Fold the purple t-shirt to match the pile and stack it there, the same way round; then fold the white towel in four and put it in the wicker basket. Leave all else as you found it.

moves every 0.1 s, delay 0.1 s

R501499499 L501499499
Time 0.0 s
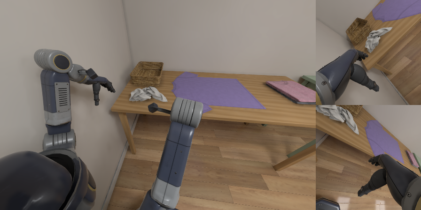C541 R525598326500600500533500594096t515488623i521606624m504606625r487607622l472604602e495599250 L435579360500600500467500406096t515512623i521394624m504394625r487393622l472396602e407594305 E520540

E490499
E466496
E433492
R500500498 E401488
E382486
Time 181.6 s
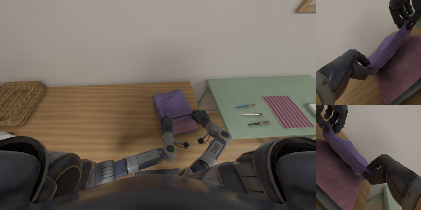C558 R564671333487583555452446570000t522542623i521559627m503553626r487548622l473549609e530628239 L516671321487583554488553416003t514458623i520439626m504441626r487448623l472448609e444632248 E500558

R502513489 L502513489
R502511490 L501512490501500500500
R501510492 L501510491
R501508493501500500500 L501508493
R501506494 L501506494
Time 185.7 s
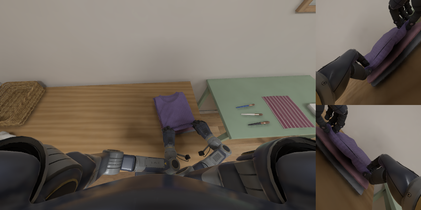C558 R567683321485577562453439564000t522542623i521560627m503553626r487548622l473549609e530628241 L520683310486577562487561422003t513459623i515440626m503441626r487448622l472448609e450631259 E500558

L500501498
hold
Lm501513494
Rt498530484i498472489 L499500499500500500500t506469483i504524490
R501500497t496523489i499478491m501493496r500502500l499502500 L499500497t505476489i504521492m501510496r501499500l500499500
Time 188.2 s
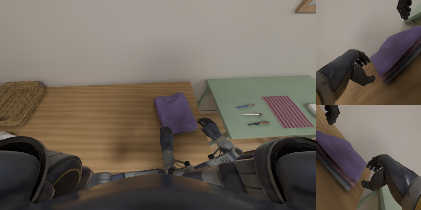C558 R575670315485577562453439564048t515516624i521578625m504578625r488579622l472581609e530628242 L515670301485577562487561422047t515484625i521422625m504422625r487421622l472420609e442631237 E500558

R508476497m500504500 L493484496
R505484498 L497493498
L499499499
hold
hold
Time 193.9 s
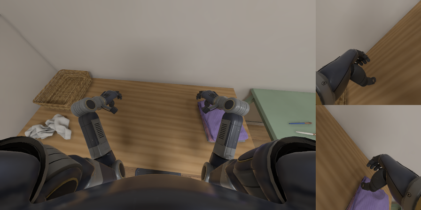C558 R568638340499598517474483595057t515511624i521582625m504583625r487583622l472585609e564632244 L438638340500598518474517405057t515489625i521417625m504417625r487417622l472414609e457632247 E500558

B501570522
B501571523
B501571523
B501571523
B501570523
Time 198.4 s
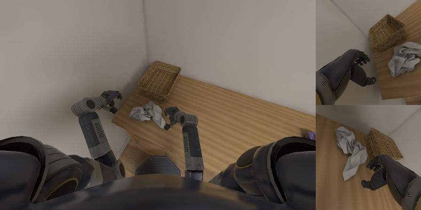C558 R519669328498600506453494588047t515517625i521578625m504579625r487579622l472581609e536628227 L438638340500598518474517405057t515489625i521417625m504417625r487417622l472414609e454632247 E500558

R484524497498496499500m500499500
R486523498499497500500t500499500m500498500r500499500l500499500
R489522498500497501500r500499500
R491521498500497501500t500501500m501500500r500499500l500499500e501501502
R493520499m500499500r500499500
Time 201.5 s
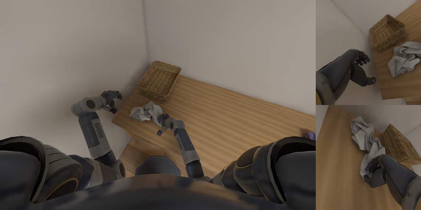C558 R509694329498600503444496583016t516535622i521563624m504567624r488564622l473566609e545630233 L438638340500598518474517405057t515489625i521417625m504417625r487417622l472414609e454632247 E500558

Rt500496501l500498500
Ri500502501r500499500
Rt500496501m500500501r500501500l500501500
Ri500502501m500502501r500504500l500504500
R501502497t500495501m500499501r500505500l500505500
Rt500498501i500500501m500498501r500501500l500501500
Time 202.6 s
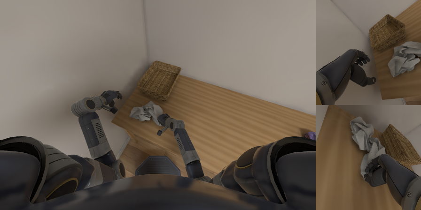C558 R509694329498600504444496583008t516540621i521559624m504566624r488561622l472563609e545630233 L438638340500598518474517405057t515489625i521417625m504417625r487417622l472414609e454632247 E500558

Rt502521491i499488496m500492498r500499500l500499500
Rt502521489i500486494m500491497r500498500l500498500
Rt503522489i500484494m500492498r500497500l500497500
Rt503521489m501492498
Ri499483493
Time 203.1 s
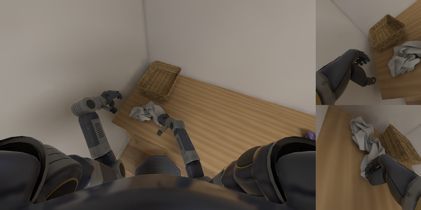C558 R509694329498600503444496583000t517551618i521556624m504561623r488558622l472560609e545630233 L438638340500598518474517405057t515489625i521417625m504417625r487417622l472414609e454632247 E500558

Rt503514492i498486494m500495499r500498500l500498500
R501502498m500495499r500498500
R501503498t504514492i498485494r500498500l500498500
Rt505515492
Ri500484494m500495499r500499500l500498500
Ri500483493r500499500
Rt505516491r500498500
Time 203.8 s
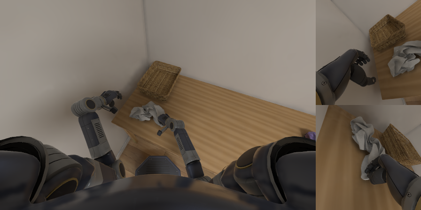C558 R509695329498600503444496583000t514553618i521555624m504556622r488555622l472557609e545631233 L438638340500598518474517405057t515489625i521417625m504417625r487417622l472414609e454632247 E500558

Rm501495499l501499500
hold
Rt504516491
Rl500499500
Rt504516491m500494498r500499500
hold
Ri496486494
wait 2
R501500498t505516490l500499500
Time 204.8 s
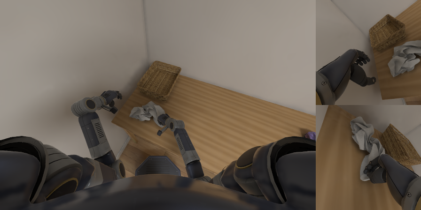C558 R509695329498600503444496583000t514555618i524551624m504556623r488552622l473554609e545631233 L438638340500598518474517405057t515489625i521417625m504417625r487417622l472414609e454632247 E500558

R501497498r500499500
R501493498m501493498
R501490498
R500488499i496487494
R500489499t504517490
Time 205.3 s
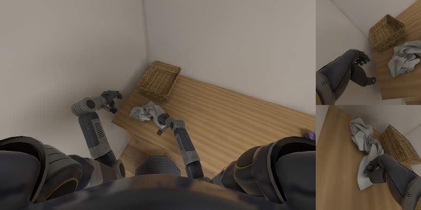C558 R509692328498600503444497583000t515555618i524550624m504556624r488551622l472553609e544630232 L438638340500598518474517405057t515489625i521417625m504417625r487417622l472414609e454632247 E500558

R500492499t500489507i498500502m500498502r500496500l500495500
Rt501490507i498499502
R501499499t501490505i498499500m500497501r500501500l500501500
R501499499t502500500i498493497m500497498
Rt503500500i499493498
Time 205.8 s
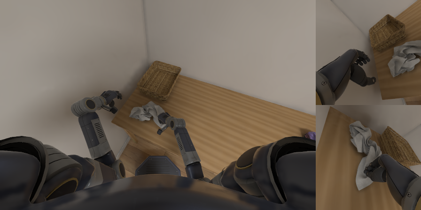C558 R509689328498600503444497583000t513551622i522553626m504555626r488548622l472550609e544630232 L438638340500598518474517405057t515489625i521417625m504417625r487417622l472414609e454632247 E500558

Rt502496501i500496499m500499499
R501499499t502495501
R504496497t501493501i500501500m500500499r500501500l500501500 L503500498500501500500
R508493495t501488502i500504500m500503500r500505500l500505500 L505501498499503500500
R509492495501500501500t501486502i501505500m500504500r500506500l500505500 L506502498499503500500
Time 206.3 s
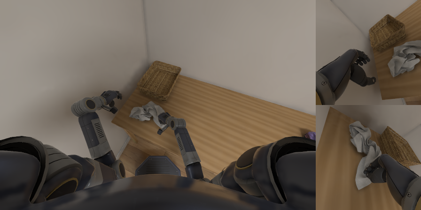C558 R510688328498600503444497583000t513549621i522551626m504554625r488551622l472553609e543630231 L439638340500598518474517405057t515489625i521417625m504417625r487417622l472414609e454632246 E500558

R510491495t501487502i501508502m500504501r500506500l500506500 L507502498499503500500
R511491495i500508500m500503500 L508502497499503500500
R512491494t501496500i500508500m500503500r500504500l500504500 L509503497499504500500
R513490495501501500500t501498500i499508500 L509504497499504500500
R513489495t501497501i499505500m500503500r500504500l500504500 L510504497499504500500
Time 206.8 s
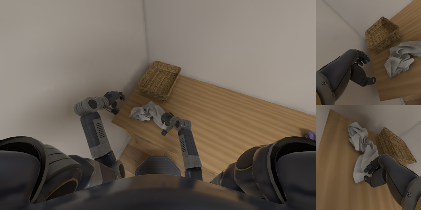C558 R515683325497600504444495583010t513534623i522558626m504560626r488559622l472561609e539628227 L443640339501599516467515407057t515489625i521417625m504417625r487417622l472414609e453632246 E500558

R513488495i499502499 L511504497499504500500
R514488494501500501500t501497501i499502499m500503500r500504500l500504500 L513505497498504500500
R516487495 L514506497498504499500
R517487496t501497500i500504500m500504500r500504500l501504500 L515507497499505499500
R517487496t500497500 L516507497499505500500
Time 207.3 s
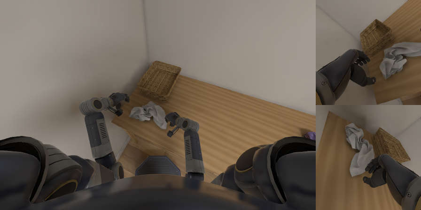C558 R523677323496600506445493583019t515530625i521564626m504564626r488565622l472567609e535626223 L449643338503599513460513409057t515489625i521417625m504417625r487417622l472414609e453632245 E500558

R517486495501500501500t500496500i500504500m500504500r500503500l500504500 L516508497498505500500
R518485495501501501500r500503500 L517508497498505500500
R519485496501501500500t500496500i500503500m500504500r500504500l500504500 L518509496499505500500
R519485497501501500500 L519509496499505500500
R520484497502501501500t500497500i500503500m501503500r500502500l500503500 L521510496498506500500
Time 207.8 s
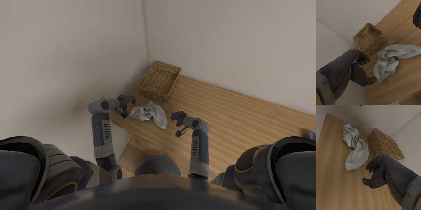C558 R532669321496600507446491584029t515525625i521569626m503569626r487570622l472572609e534626223 L458647337504599509452510413057t515489625i521417625m504417625r487417622l472414609e451632242 E500558

R522483497502500502500e498501507 L523511496498506500500
R524483498502500502500t500497500i500503500m500502500r500502500l500502500 L525512496499507500500
R525482499502501501500 L530513496500508500500
R525482500502501501500t500497500i500502500m500502500r500503500l500502500 L534514496500508500500
R526482501502501501500 L537516495499507501500
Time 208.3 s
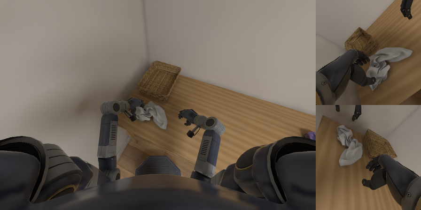C558 R544660321493599511447487584037t515521625i521573626m504573626r487573622l472575609e534627226 L472654335505600506441508420057t515489625i521417625m504417625r487417622l472414609e449632241 E500558

R526482501502501501500t500498500i500502500m500503500r500502500l500503500 L539517495499507501500
R524482501502501502500 L540518495500508500500
R523483502502500502500t500498500i500502500m500502500r500502500l500502500 L540518495500508500500
R523485503502500501500 L538518496500508500500
R521486503502501501500t500497500i500502500m500502500r500502500l500502500 L535519496500508500500
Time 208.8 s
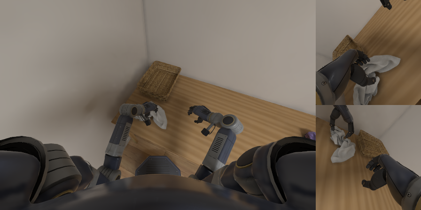C558 R558650322491598516449482584043t515518625i521576626m504576626r487576622l472579610e540630233 L493664333504600504430506429057t515489625i521417625m504417625r487417622l472414609e449632243 E500558

R518487503502501501500 L530519496500507501500
R517489502502501500500r500502500 L525517496500507501500
R515490502502501498500r500501500 L519516497499507500500
R514490503i500501500r500501500l500501500 L514516498499506500500
R513491503501501498500 L507515499500506500500
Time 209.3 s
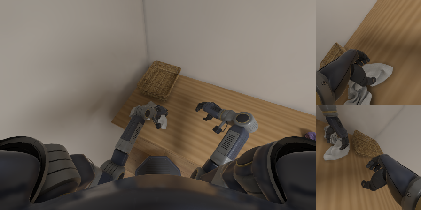C558 R568644324491598520450479584048t514515625i521578626m504578626r487579622l472580610e547632239 L508674331503600502420504440057t515489625i521417625m504417625r487417622l472414609e453632247 E500558

R513491503502501497500t501499500m500501500r500501500 L503514499500505500500
R512492503 L500512499500503500500
R510492502502500498500t500499500i500501500l500501500 L499512499501502500500
R509493502502500498500 L499512499500502499500
R509494502502501498500t500499500m500501500r500501500 L499511499
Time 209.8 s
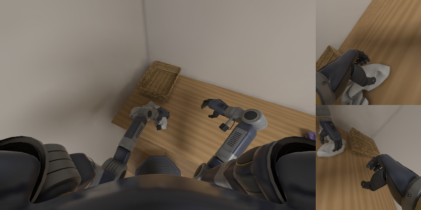C558 R575639326495597522450478584049t515515625i521579626m504579626r487580622l472581610e553632243 L510682331503600502416503446057t515489625i521417625m504417625r487417622l472414609e454632248 E500558

R509495503501501498500 L499509499500501500500
R508495503501500498500i500501500 L500509499501502500500
R506495502501500498500 L500509500501502500500
R506496502t500499500l500501500 L499508499
R505496502501501499500 L499507499500501500500
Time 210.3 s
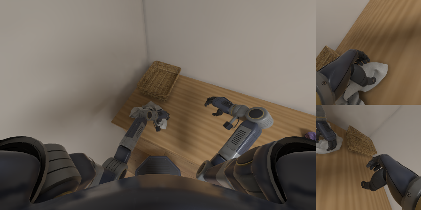C558 R580637328498597525450478584051t515514625i521580626m504580626r487580622l472582610e556632245 L510688331503600502414503449057t515489625i521417625m504417625r487417622l472414609e455632249 E500558

R504497502 L499507499
R502498501501500499500 L500503499500501500500
hold
hold
hold
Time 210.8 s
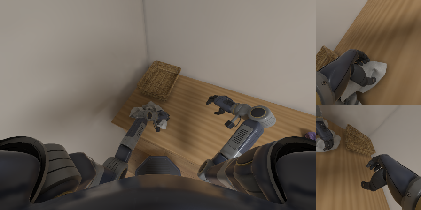C558 R582636330500597526450478584052t515513625i521580626m504580626r487580622l472583610e558632246 L511691331503600502413503450057t515489625i521417625m504417625r487417622l472414609e455632250 E500558

hold
hold
R498499498
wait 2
R499500499
L499504499
L499510499
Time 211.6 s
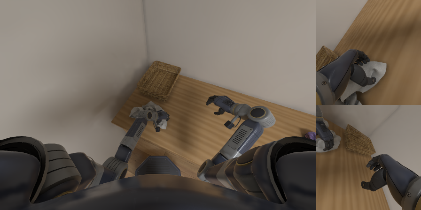C558 R582636329500597526450478584052t515513625i521580626m504580626r487580622l472583610e557632246 L511691331503600502413503450057t515489625i521417625m504417625r487417622l472414609e455632250 E500558

hold
hold
hold
L499500499
L499501499
Lt500498500i500502500m500502500r500502500l500501500
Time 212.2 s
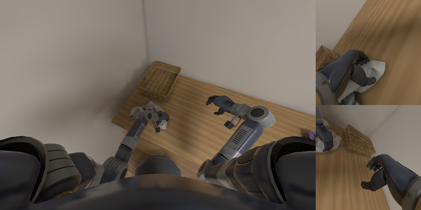C558 R582636329500597526450478584052t515513625i521580626m504580626r487580622l472583610e557632246 L510693331503600502413503450057t515489625i521417625m504417625r487417622l472414609e455632250 E500558

L500501500t500495500m500501500r500506500l500506500
Lt500498500i500501500r500502500l500504500
L500501499t500497500i500502500m500501500r500505500l500505500
Lt501485498i500508499m500505499
L499501499t502474495i499513499m500508499
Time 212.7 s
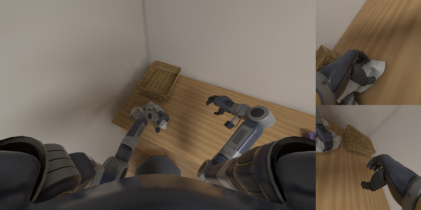C558 R582636330500597526450478584052t515513625i521580626m504580626r487580622l472583610e557632246 L510694331503600502413503450053t515486625i521419625m504418625r487421622l472420609e455632250 E500558

L499501499t502474493i499514498m500509498r500504500l500503500
L499501499t501488497i500509499m500507499r500506500l500506500
L500501499t500500501m500505500r500508500l500508500
Lt499507504i500500501r500507500l500507500
L499501499t499508503i500499501m500502501r500505500l500505500
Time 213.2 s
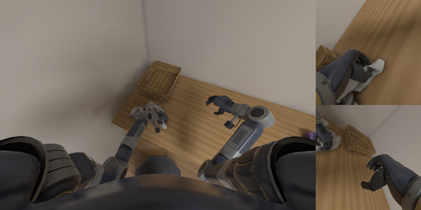C558 R582636330500597526450478584052t515513625i521580626m504580626r487580622l472583610e557632246 L510695331503600501413503450014t516461620i521435624m504430624r487430622l472428609e455632250 E500558

L499502499t499507502i500498501r500504500l500504500
Lm500502501r500503500l500503500
Lt500505502
L498503499m500501500
Lt500505501i500498501m500499500r500499500l500499500
Lt499509501i500495501m500496500r500494500l500494500
L498503498t499513501i500492500m500494500r500490500l500489500
Lt499513501i500492500m500494500r500490500l500490500
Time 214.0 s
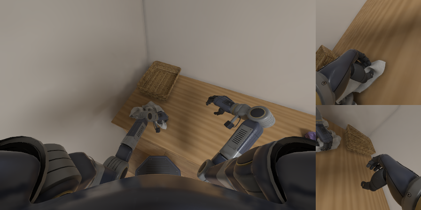C558 R582636330500597526450477584052t515513625i521580626m504580626r487580622l472583610e557632246 L511695332503600502413504450022t516469623i521433625m504431625r487434622l472432609e455632251 E500558

Lt500512501i500493500m500495500
Lt500511502m500496501
Lt500511502i501497501
L498503498t500506502i501499501m500499501r500502500l501501500
Lt500497500i500502500m500501500r500504500l501504500
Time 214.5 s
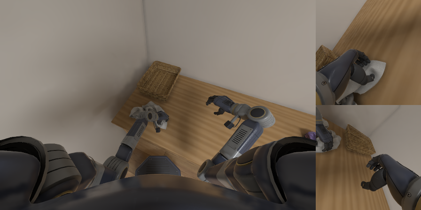C558 R582636330500597526450477584052t515513625i521580626m504580626r487580622l472583610e557632246 L511694332503600502413503450041t515479624i521423625m504424625r487424622l472422609e455632251 E500558

L497503498t501487498i499506499m500504499r500504500
L498502498t502480495i499510498m500506498r500503500l500504500
L499502498t502482496i500509499m500506499r500502500
Lt501485495i500509498m500506499r500503500l500503500
Lt500494499i500506499r500504500l500504500
